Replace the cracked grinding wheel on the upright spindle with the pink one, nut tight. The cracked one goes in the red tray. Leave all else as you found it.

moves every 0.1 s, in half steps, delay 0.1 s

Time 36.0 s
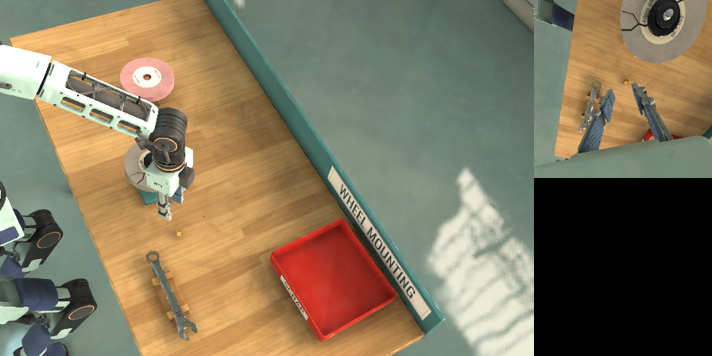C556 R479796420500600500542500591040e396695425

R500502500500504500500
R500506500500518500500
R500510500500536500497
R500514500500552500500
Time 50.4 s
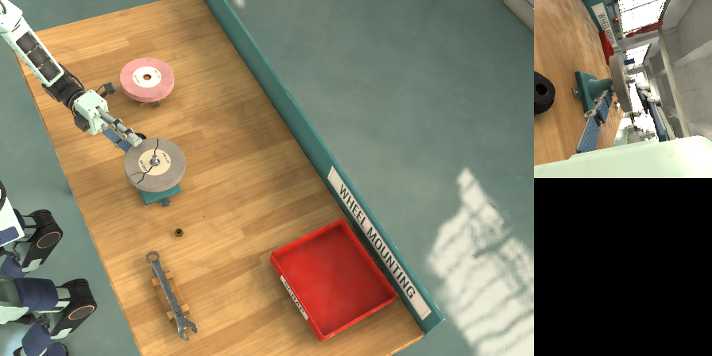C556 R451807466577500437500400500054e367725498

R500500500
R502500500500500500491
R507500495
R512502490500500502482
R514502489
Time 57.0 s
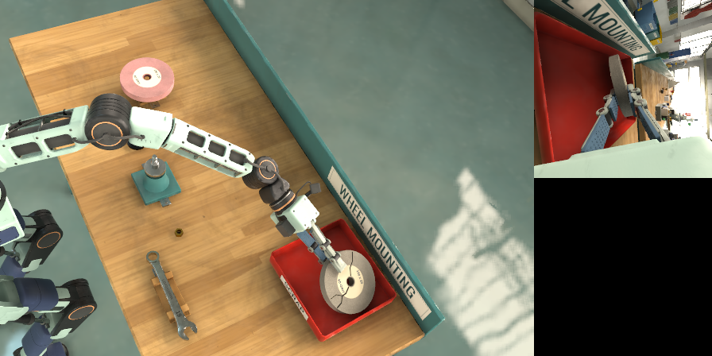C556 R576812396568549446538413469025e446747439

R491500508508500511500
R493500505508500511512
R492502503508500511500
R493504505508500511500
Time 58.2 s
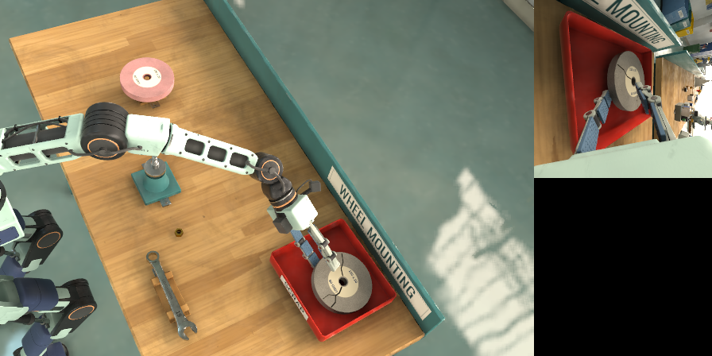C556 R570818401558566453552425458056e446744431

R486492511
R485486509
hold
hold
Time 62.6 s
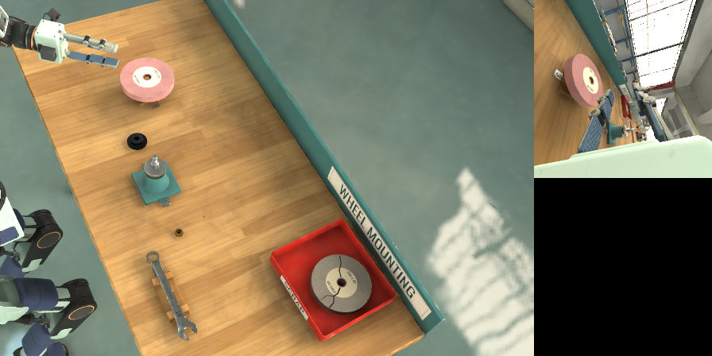C556 R426793529599505490505400499043e365713488

R479570528
R500574510500498498500
R509572502e507552537
R508560501
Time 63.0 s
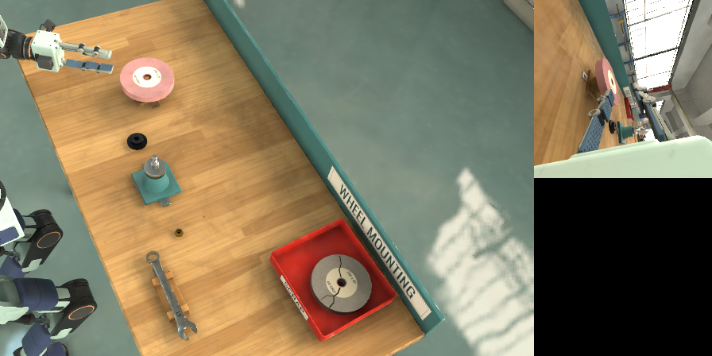C556 R422808534600502491502400500043e361727499

R506534499
R502512500
hold
hold
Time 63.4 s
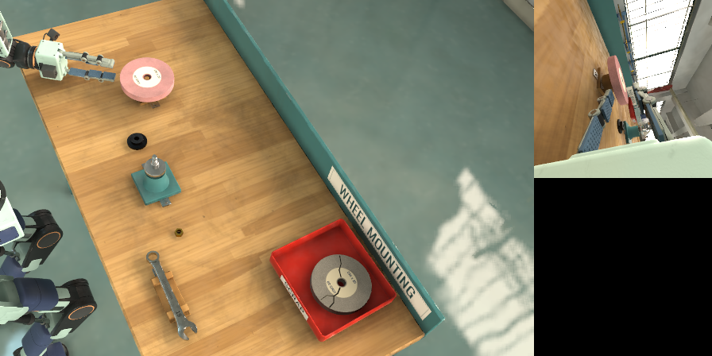C556 R423814534600502492502400500043e362733503

R518512499
R536522496500500502495
R544520494
R540508497500498500492
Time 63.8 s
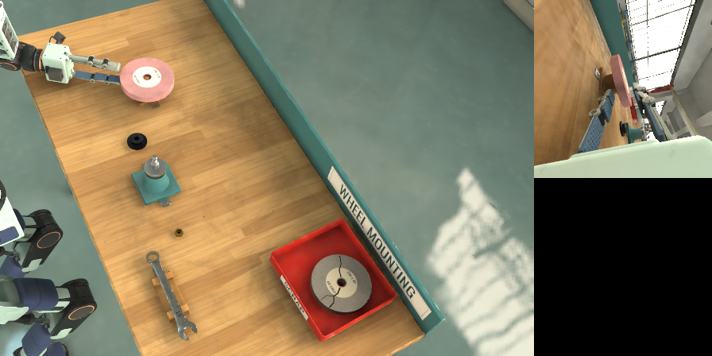C556 R429817533600503491503400500038e365735504

R540502497
R538500495500500500500
R522500498
R506500501
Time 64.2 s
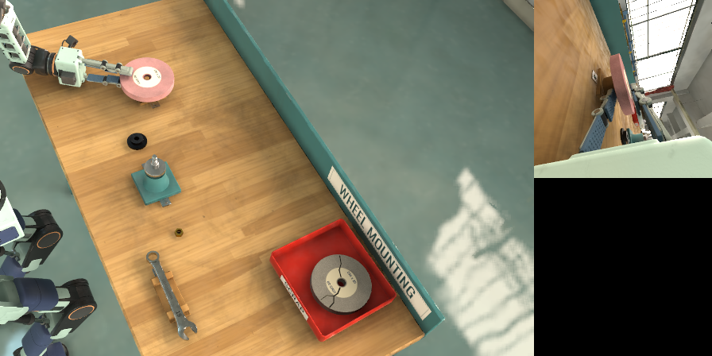C556 R437818533600502492502400500034e368735504

hold
R500500500500500500466
hold
hold
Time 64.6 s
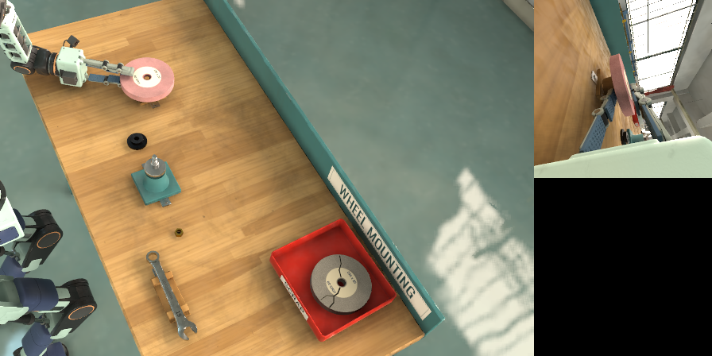C556 R437818533600502492502400500024e368735504

hold
hold
hold
hold
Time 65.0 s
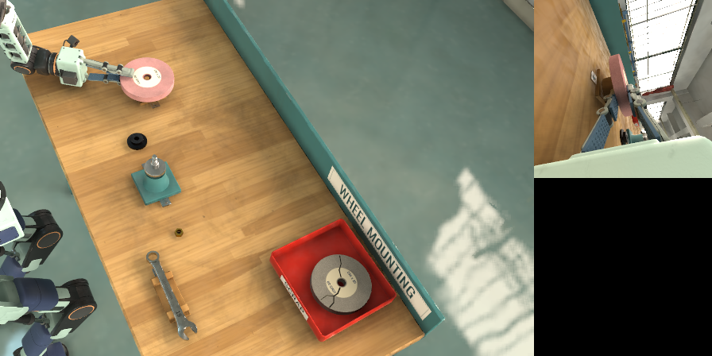C556 R437817533600502492502400500020e368735504

hold
R500488500499500496500
R500474500499500492500
R500456500500500490500
R501448494500502490500
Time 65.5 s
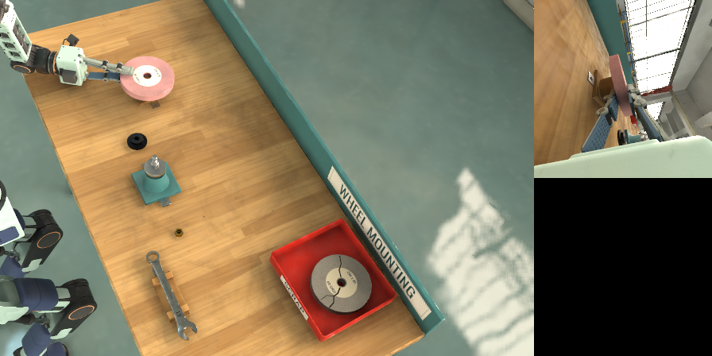C556 R437813533600500492500400500020e367733503

R508444468501508492500
R517446438501516494500
R523446416499524494500
R524452408499526496500
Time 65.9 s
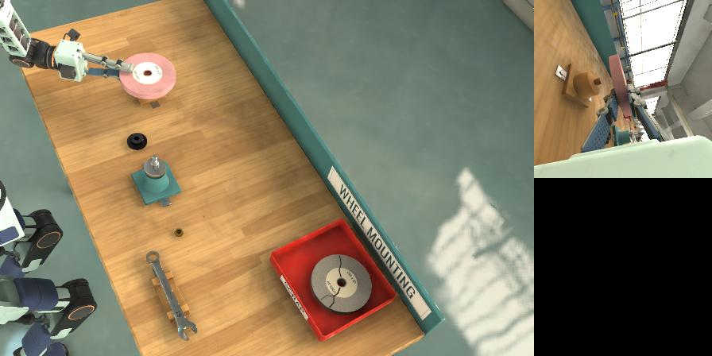C556 R440802521598498481498400500020e369724497

R525454404499526496500
R526458400499528496500
R526466400499528496500e527474471
R526476400499526496500
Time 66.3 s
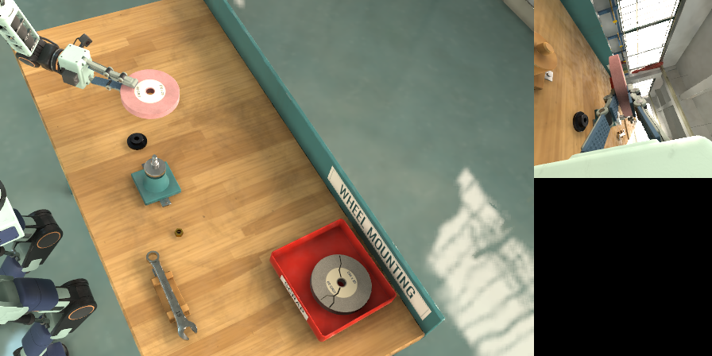C556 R445794500593498462498400500020e373716489

R526484396498524498500
R526490398498524498500
R526496398499524496500
R526500400499524496500
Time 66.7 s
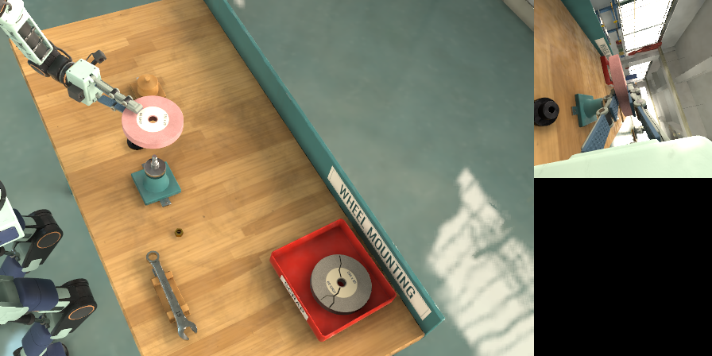C556 R451792478584499446499400500020e379712483

R521500415497520496500
R515500436498514498500
R506500468498508498500
R502498489
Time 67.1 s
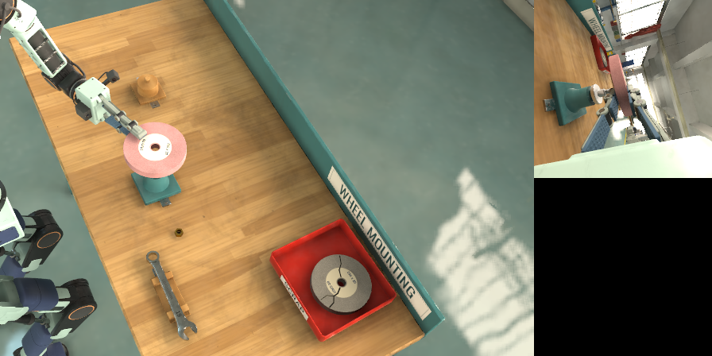C556 R455793463577499437500400501020e383711481

hold
R498496502497498496500
hold
R498498500497500496500
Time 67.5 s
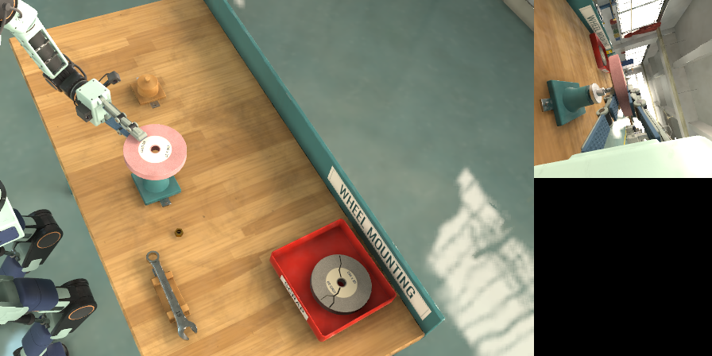C556 R455793463578499437499400501020e383711481

R498504500
R496512503497500496500
R496520503
R496524501
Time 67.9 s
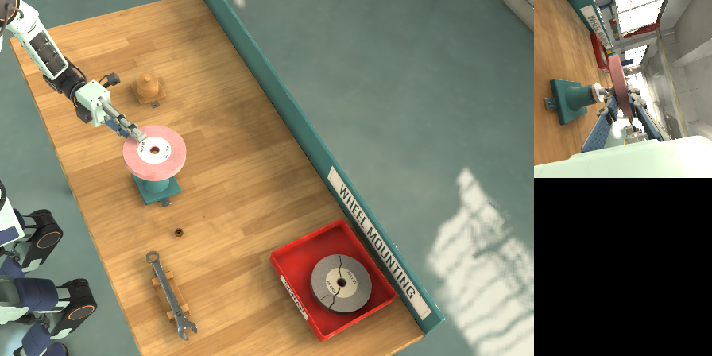C556 R454795464578498437499400501020e383713483

R498526498
R500524498
R500524500
R500524500
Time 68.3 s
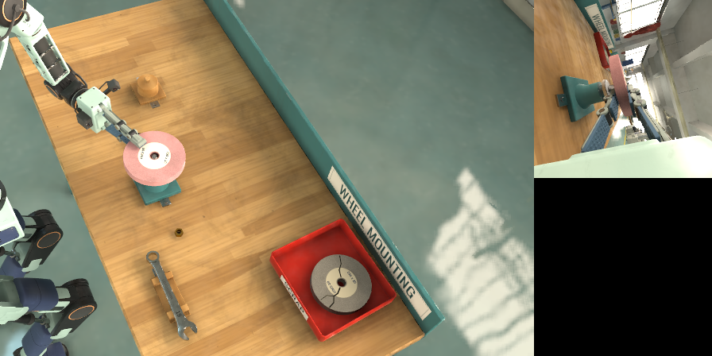C556 R454801464578498437499400501020e385717487

R498522500498500498500
R498520500500500500500
R498514500
R498510500500498500500
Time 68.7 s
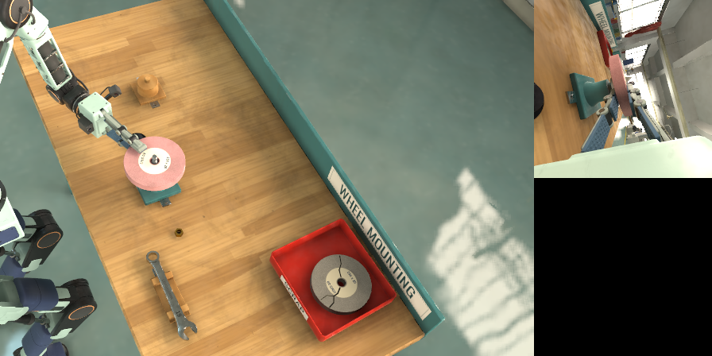C556 R454806463577499437499400501020e386721491

hold
hold
R500498500498500498500
hold
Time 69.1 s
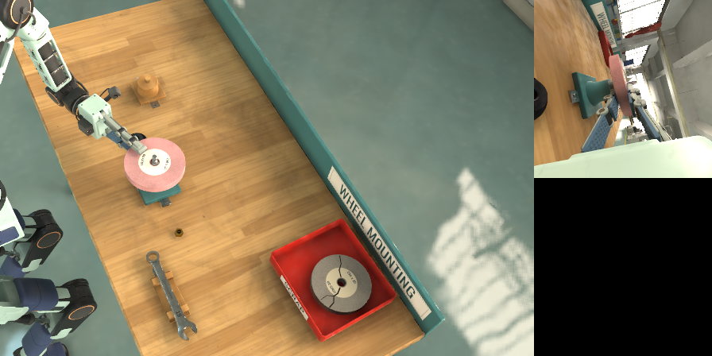C556 R454807463578498437499400502020e386723492

R500496500500500498500
hold
R500500500500500500526
hold
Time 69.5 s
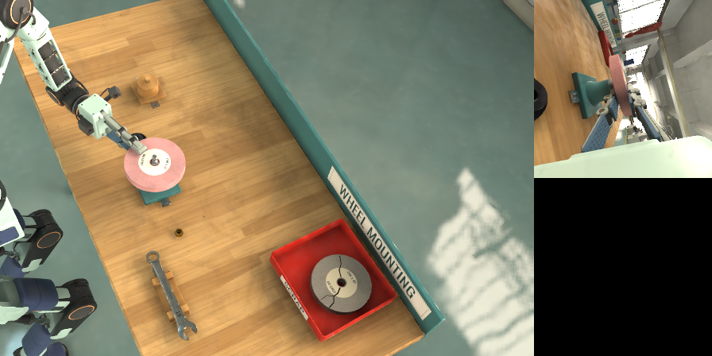C556 R454807463578499437499400501020e386722491

hold
hold
hold
hold
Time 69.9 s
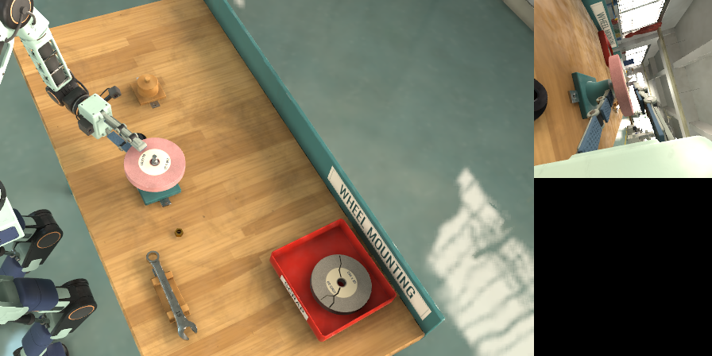C556 R454807463578499437499400501046e386722492

R498500500
R484502513502500502500
R467502528
R456500538
R455498541
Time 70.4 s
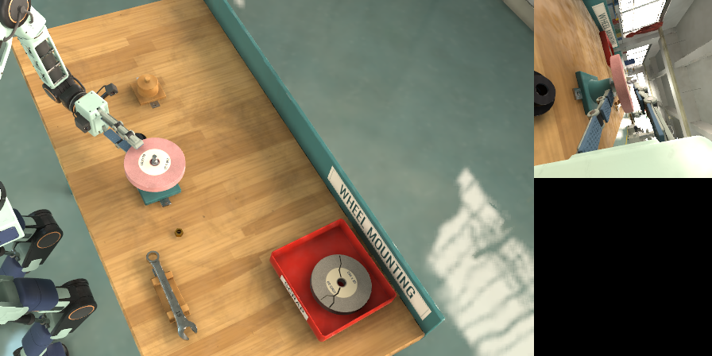C556 R451807466578500437500400500046e384722492

R468498534509506506500
R480496526523510512503
R492494522536516520503
R494494523547520526500
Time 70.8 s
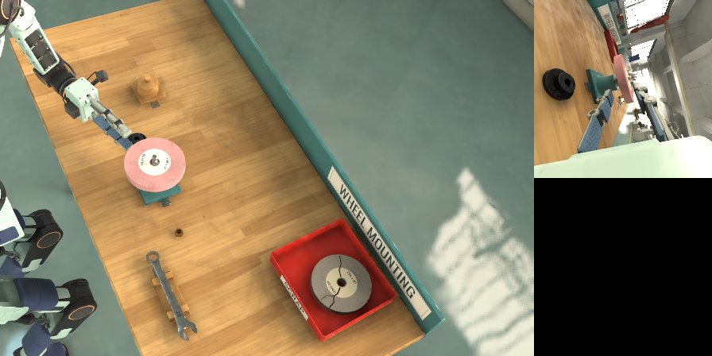C556 R443807474574512434506401489049e381715487

R498492523552524529500
R500494522554524529500
R504498522554524529500
R506502521554522531500
